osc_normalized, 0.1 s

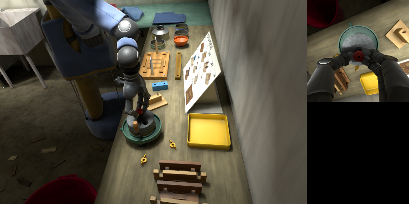R 263 -964 166, 0 0 -100, 66 75 0, 20, tips 0 -22 176, 15 20 177, -15 20 177. Base. Camera 257 -1622 796, 8 74 -67, 98 -19 -9

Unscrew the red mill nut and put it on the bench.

[0.007, 0.001, 0.001, 0.010, 0.006, 0.308, 0.94, 0.000, 0.000, 0.000, 0.000, 0.000, 0.000, 0.000, 0.000, 0.000, 0.000, 0.000, 0.000]
